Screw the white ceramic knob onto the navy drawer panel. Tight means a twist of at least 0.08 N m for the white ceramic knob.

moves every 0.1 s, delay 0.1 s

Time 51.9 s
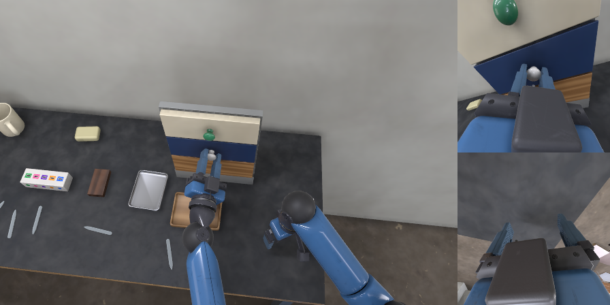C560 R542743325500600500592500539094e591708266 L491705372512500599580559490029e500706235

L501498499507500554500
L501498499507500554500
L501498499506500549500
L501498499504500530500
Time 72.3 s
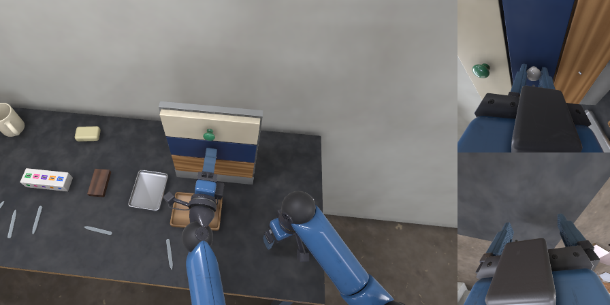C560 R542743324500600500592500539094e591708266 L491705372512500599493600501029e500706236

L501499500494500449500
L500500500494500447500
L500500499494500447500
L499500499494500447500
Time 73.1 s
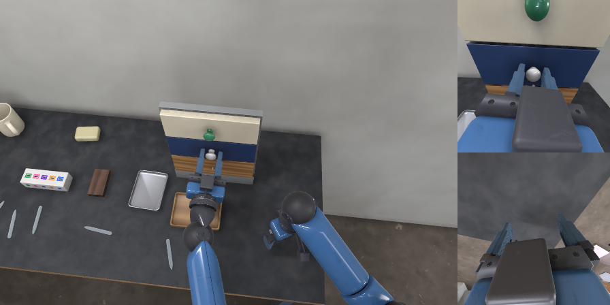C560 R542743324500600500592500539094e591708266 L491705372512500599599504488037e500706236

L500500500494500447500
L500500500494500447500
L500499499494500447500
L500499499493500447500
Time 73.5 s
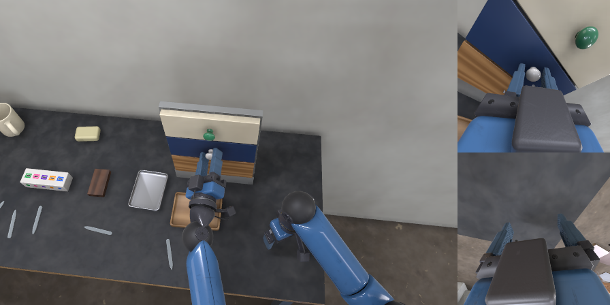C560 R542743324500600500592500539094e591708266 L491705372512500599570429491037e500706236

L500500500493500447500
L500500500494500447500
L500499500494500447500
L500499500494500447500
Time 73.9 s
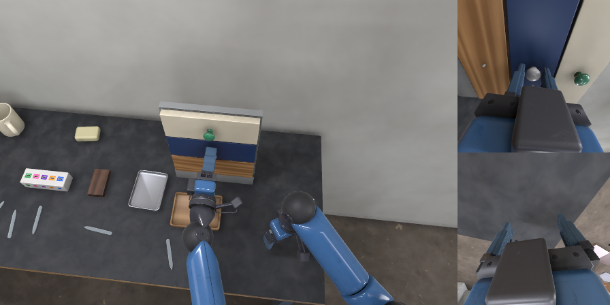C560 R542743324500600500592500539094e591708266 L491705372512500599496400500037e500706236

L500499500494500447500
L501500500494500447500
L501500500494500448500
L500500499494500448500
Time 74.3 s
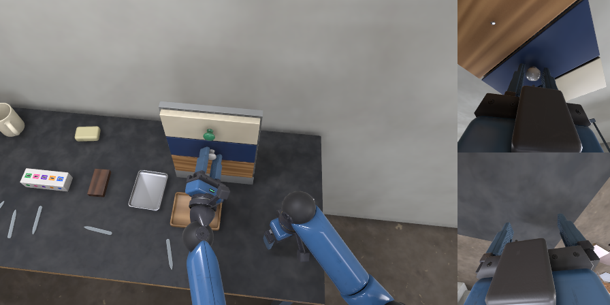C560 R542743324500600500592500539094e591708266 L491705372512500599425435509037e500706236

L500499499494500447500
L500499500494500447500
L500500500494500447500
L500500500493501447500
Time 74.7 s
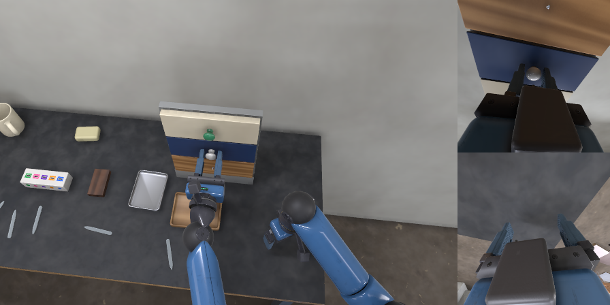C560 R542743324500600500592500539094e591708266 L491705372512500599401511512037e500706235

L500500500493501447500
L500499500494500451488
L500500500496499468500
L500500500499499491500
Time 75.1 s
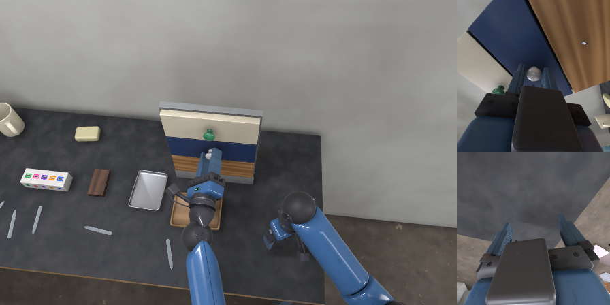C560 R542743324500600500592500539094e591708266 L491705372512500599436576508036e500706236

L501499500503500519500
L501499499505500543493
L501499499506500552500
L501499499507501554500
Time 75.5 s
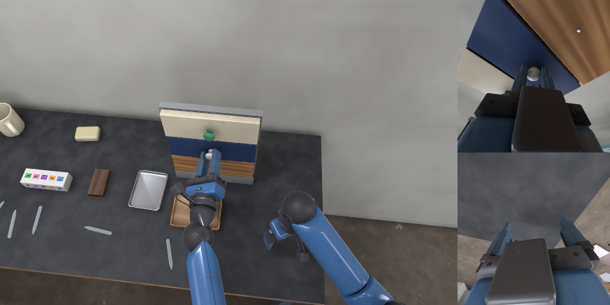C560 R542743325500600500592500539094e591708266 L491705372511500599412546510028e500706236

L500499499507500554500
L500499500506500553500
L500499500506500553500
L500499500507500554500
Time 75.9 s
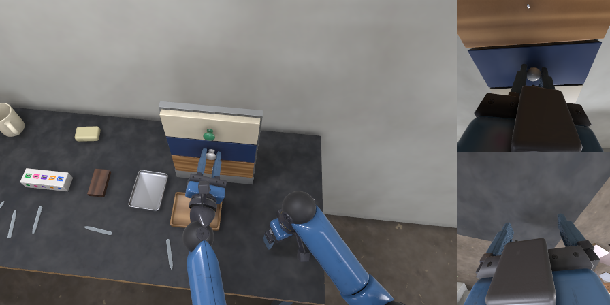C560 R542743324500600500592500539094e591708266 L491705372512500599407465511028e500706236

L500499499507500554500
L500499499506500553500
L500499499506500554500
L500499499507500554500
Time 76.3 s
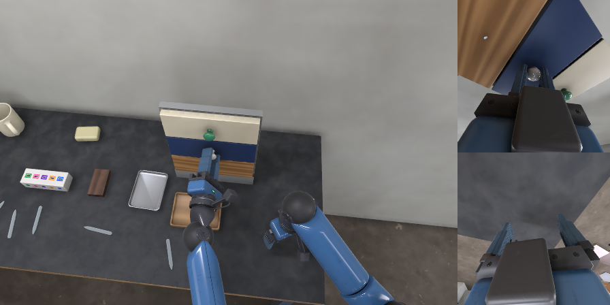C560 R542743325500600500592500539094e591708266 L491705372512500599463407504028e500706235

L500499499507500554500
L500499499506500553500
L500498499506500553500
L500498499507500554500
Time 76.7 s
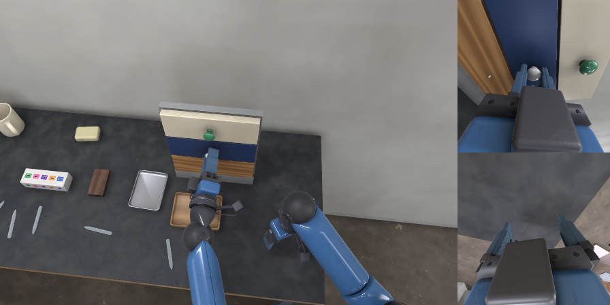C560 R542743325500600500592500539094e591708266 L491705372512500599543410495028e500706236

L500498499507500554500
L500498499507500553500
L500498499507500553500
L500498499507500554500
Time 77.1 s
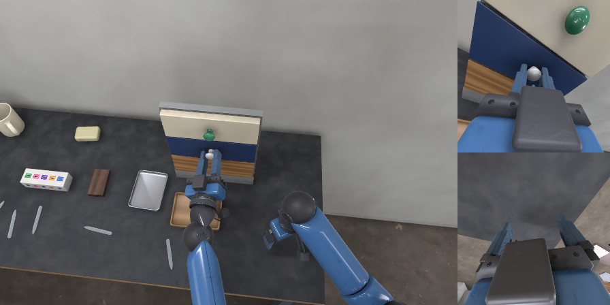C560 R542743325500600500592500539094e591708266 L491705372511500599595471489028e500706235

L500498499507501554500
L501499499506501555500
L500501499506499555500
L499500499507499555500
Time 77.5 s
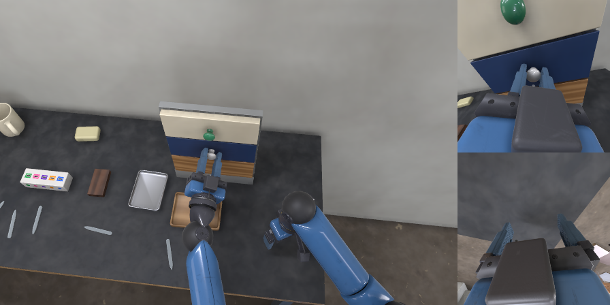C560 R542743324500600500592500539094e591708266 L491705372512500599586550489029e500706236

L499499499507500556500
L499499500507500556500
L499499500507500555500
L499499500506499551500
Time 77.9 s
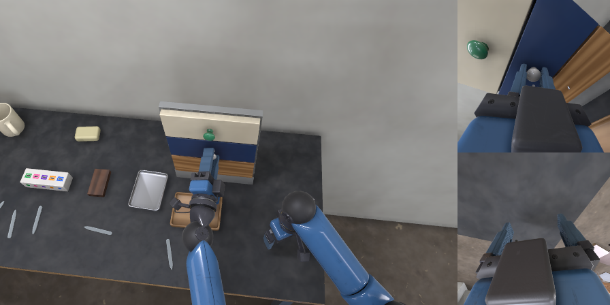C560 R542743324500600500592500539094e591708266 L491705372513500599521598497029e500706236

L500499500504499532500
L500498499502500512500
L501498499501500503504
hold
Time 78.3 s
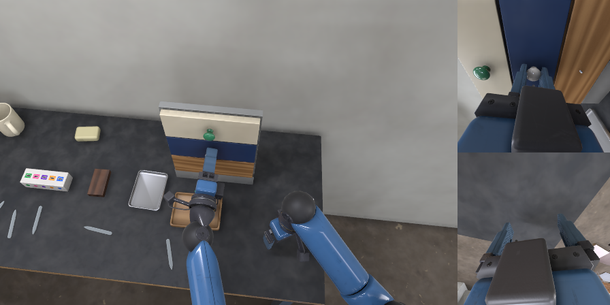C560 R542743325500600500592500539094e591708266 L491705372512500599483599502028e500706236

hold
hold
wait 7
L501498500501500501515
hold
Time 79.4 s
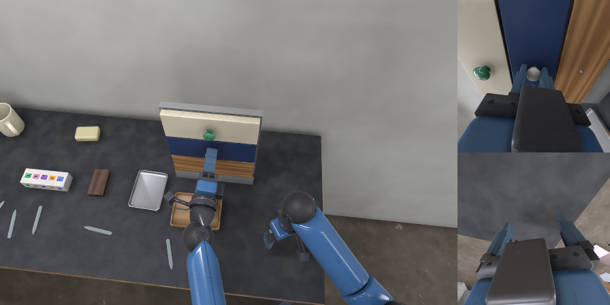C560 R542743325500600500592500539094e591708266 L491705372512500599483599502028e500706235

hold
hold
hold
L501499499
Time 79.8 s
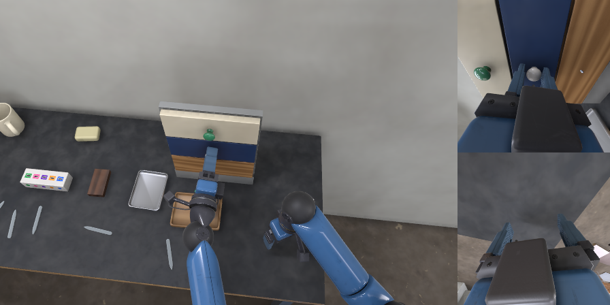C560 R542743324500600500592500539094e591708266 L491705372512500599483598502043e500706236

L500500492500500500512
L498500481
L496500468500500500510
L494499457
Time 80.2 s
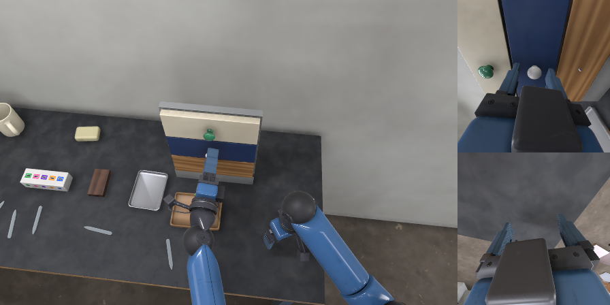C560 R542743325500600500592500539094e591708266 L491705369512500599482598502055e500707232

L495499458500500500504
L497499469
L498500482
L499501493
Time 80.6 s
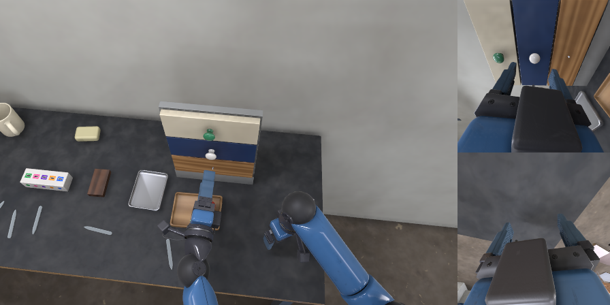C560 R542743324500600500592500539094e591708266 L489704352511500599482598502069e503710217

hold
hold
hold
hold
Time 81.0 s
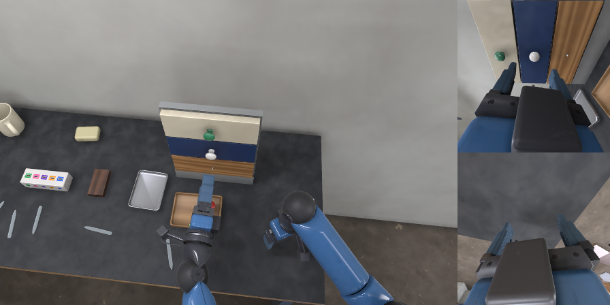C560 R542743325500600500592500539094e591708266 L488705350512500599482598502069e503710215

hold
L499501500
hold
hold
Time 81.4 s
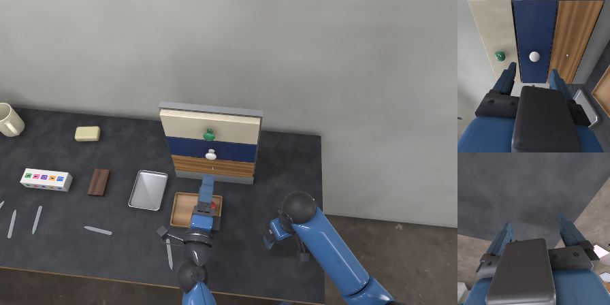C560 R542743324500600500592500539094e591708266 L488705350512500599482598502069e503710215

hold
hold
hold
hold
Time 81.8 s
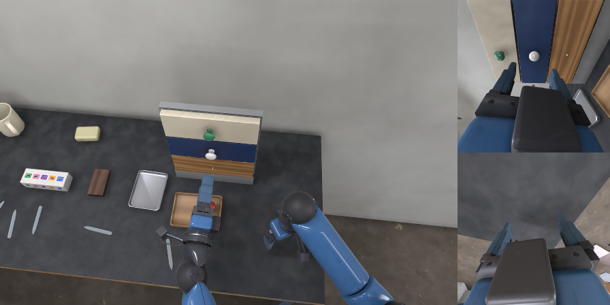C560 R542743324500600500592500539094e591708266 L488705350512500599482598502069e503710215

hold
hold
L500500500
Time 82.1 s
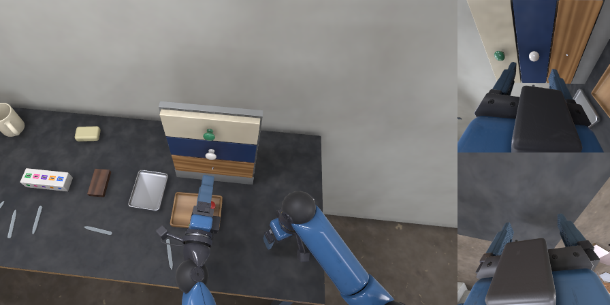C560 R542743324500600500592500539094e591708266 L488705350512500599482598502069e503710215

done
